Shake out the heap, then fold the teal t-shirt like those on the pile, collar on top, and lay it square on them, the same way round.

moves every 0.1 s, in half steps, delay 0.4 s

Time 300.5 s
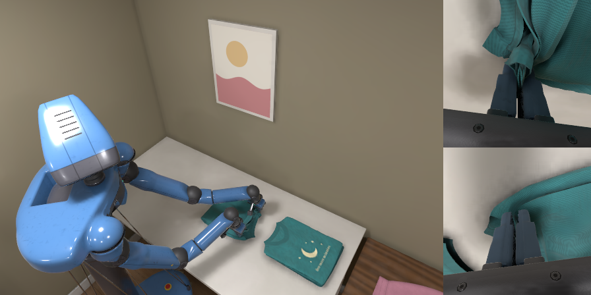C540 R492862491514597518420500561007e420820434 L523866536516595528420496560010e434802514

hold
hold
hold
hold
hold
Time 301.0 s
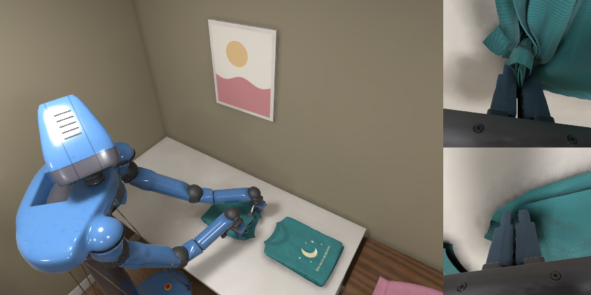C540 R492863491513598516420501560007e421819435 L523868536515595528419495559010e436800514

hold
hold
L500502500
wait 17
R500502502500500502540
R499506504497500504540
R501508508497500506540
R500510512497500508540
R500512512494500509540
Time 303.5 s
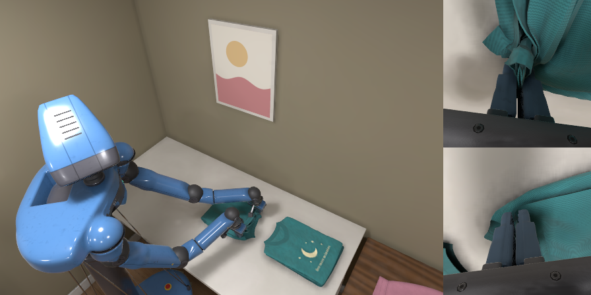C540 R492863491513598516420501560007e421819435 L523868536515595528419495559010e436800514

R498512510494500509527
R499508508497500506500
R499504506497500504500
hold
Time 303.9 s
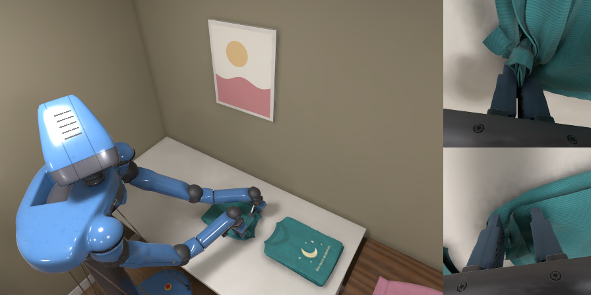C540 R492865492509599514420499560041e423816437 L523868536515595528419495559010e436800514

hold
R500500500
hold
hold
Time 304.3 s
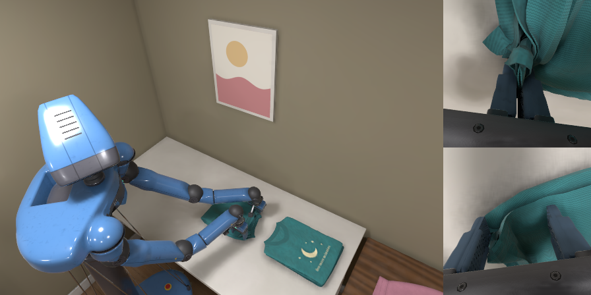C540 R492867494504599511420497560068e426813440 L524868536515595528419495559010e436800514

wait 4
R500504502
R499510504502498500500
R499516506502498498500
R499520506503500496500
R499518506503500496500
R499514504502500498500
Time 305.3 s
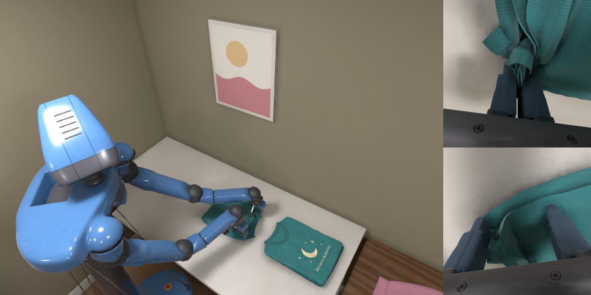C540 R492868494504599511420497561068e426813440 L523868536515595528419495559010e436800514

hold
hold
hold
hold
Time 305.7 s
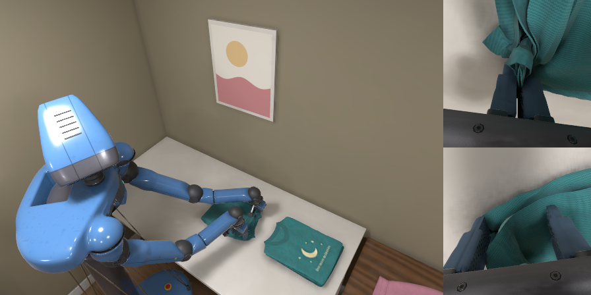C540 R492871496505599513420497560068e425813440 L523868536515595528419495559010e436800514

hold
hold
hold
hold
R500510500498500500497
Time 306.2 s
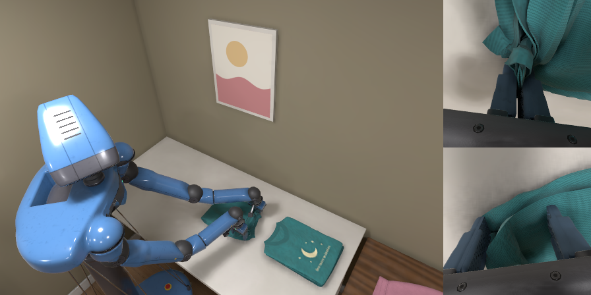C540 R492871496505599514420496560068e425813440 L523868536515595529419495559010e436800514

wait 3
R500510500498500500497
hold
R500510498498500498497
hold
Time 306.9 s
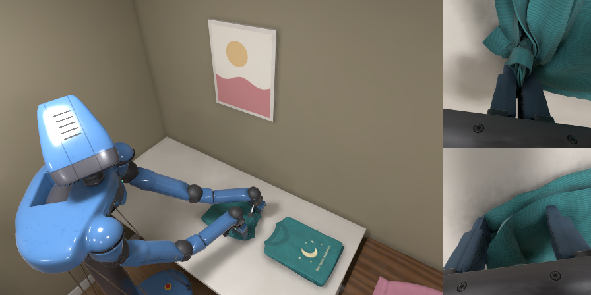C540 R492871496505599514420496560065e426813440 L523868536515595529419495559010e436800514

R500510498498500500497
hold
R501510496498502500497
hold
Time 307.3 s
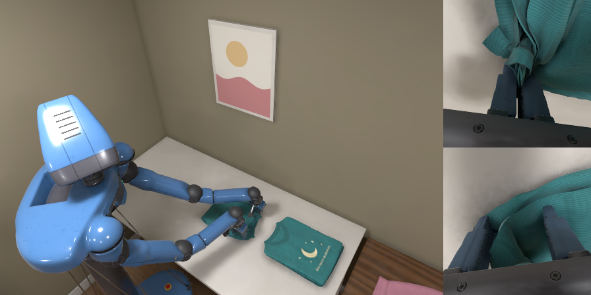C540 R492871496505599514420496559060e425813440 L523868536515595528419495559010e436800514

R501510496498500498497
hold
R501510496498500500497
hold
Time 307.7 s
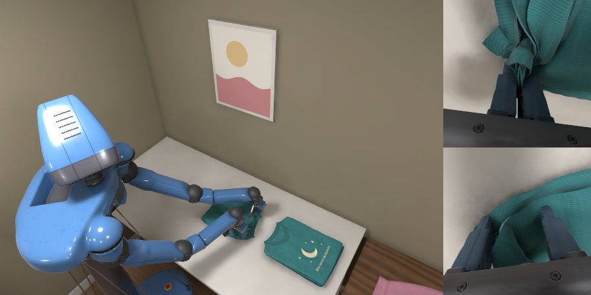C540 R492871496505599514420495559055e425813440 L523868536515595528419495559010e436800514

R503510496498500500497
hold
R501510496496500499497
hold
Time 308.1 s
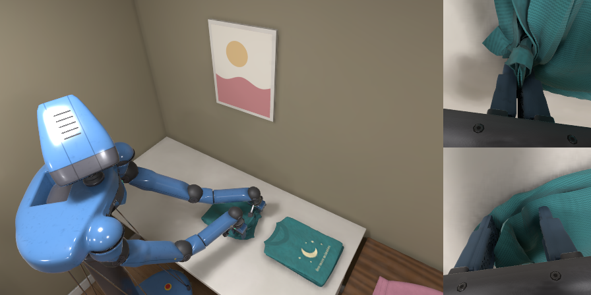C540 R492871496505599515420495560051e425814440 L523868536515595528419495559010e436800514

R501510496498500500497
hold
R503510496498500498497
hold
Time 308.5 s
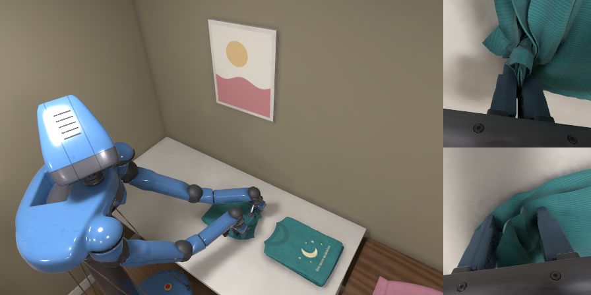C540 R492871496505599514420495559047e425813440 L523868536515595528419495559010e436800514

R501510496498500500497
hold
R501510496496502499497
hold
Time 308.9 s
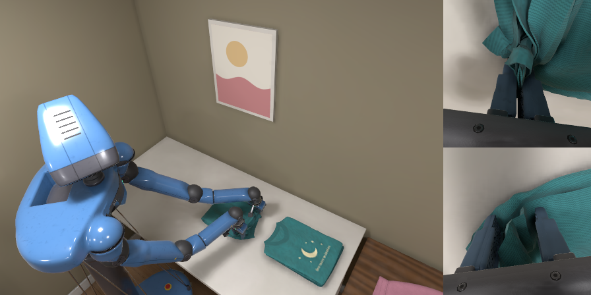C540 R492871496505599515420495559043e425813440 L523868536515595528419495559010e436800514

R501510496498500500497
hold
R503510496498500500497
hold
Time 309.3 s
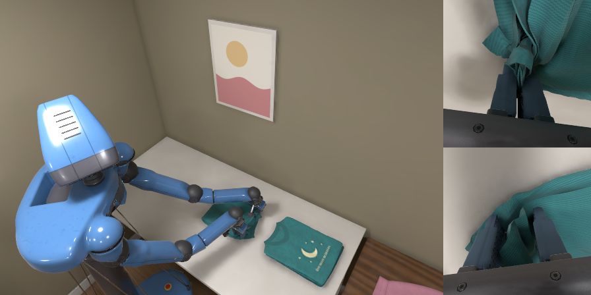C540 R492871496505599514420496560039e425813440 L523868536515595528419495559010e436800514

R503510496498500500497
hold
R501510496498500500497
hold
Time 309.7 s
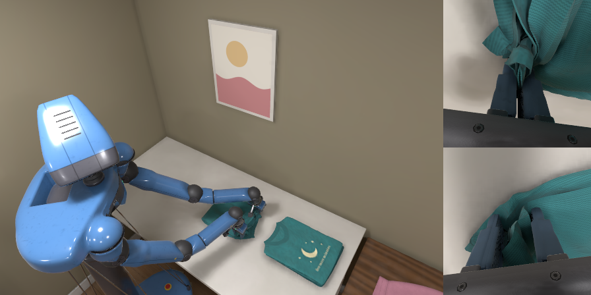C540 R492871496505599514420495560035e425813440 L523868536515595528419495559010e436800514

R501510496498500498497
hold
R501510496498500500497
hold
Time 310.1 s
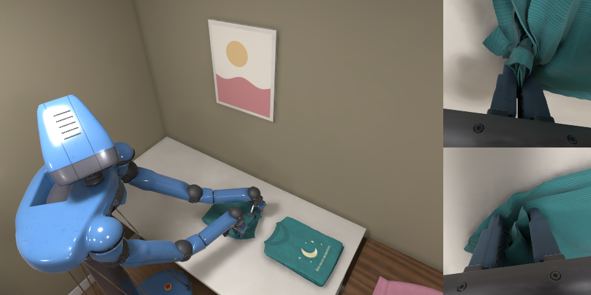C540 R492871496505599514420495559031e426813440 L523868536515595528419495559010e436800514

R503510494496500499497
hold
R501510496498502500497
hold
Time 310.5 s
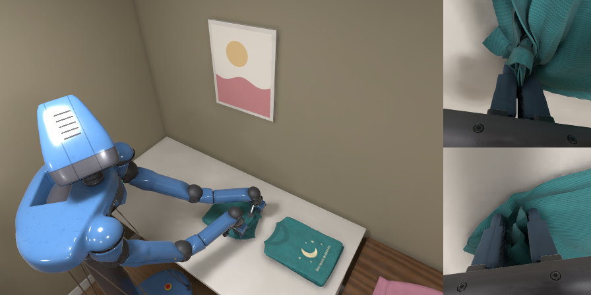C540 R492871496505599515420496559027e425814439 L523868536515595528419495559010e436800514

R501510496498500500497
hold
hold
hold
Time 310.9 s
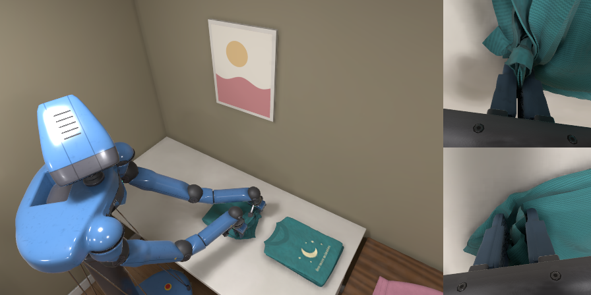C540 R492871496505599514420496560024e425814440 L523868536515595528419495559010e436800514

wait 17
R501510496498500500490
R501510496498500500490
R501510496498500500490
hold
R501510494498500500490
R501510494498500500492
R501510496498500502494
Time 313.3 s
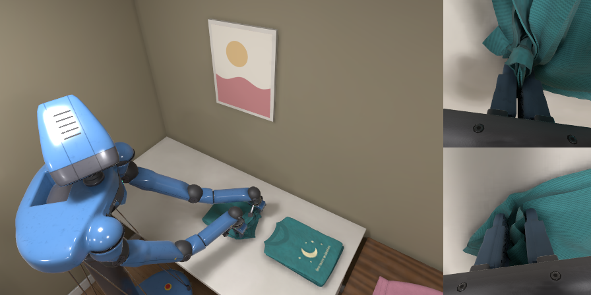C540 R492871496506599514420496560023e425814440 L523868536515595528419495559010e436800514

R501512496498500502494
R501512496498500500495
R501510496496500499495
hold
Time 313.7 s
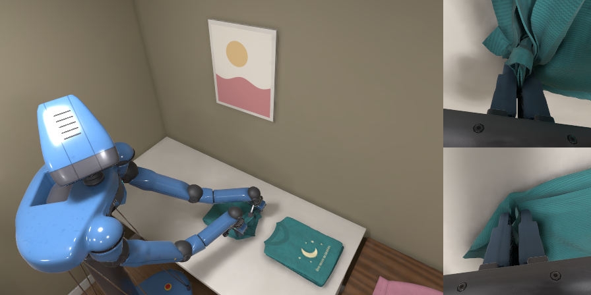C540 R492871496506599515420496559011e425814439 L523868536515595528419495559010e436800514

hold
hold
hold
hold
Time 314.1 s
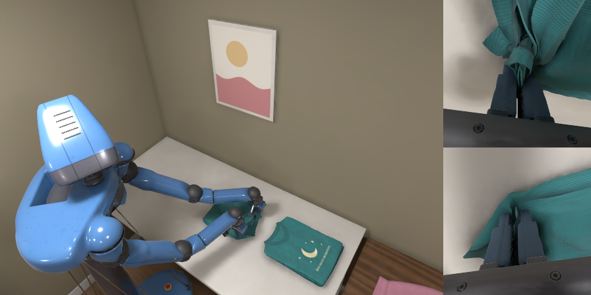C540 R492871496506599514420496559010e425814440 L523868536515595528419495559010e436800514

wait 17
R499502496500502500500 L502496502498500500500
R499492496500502498500 L501486504498502498500
R499478496501502494500 L501474504499502494500
R496460499502502490500 L501464504497502491500
R492448499504502490500 L499456506495504491500
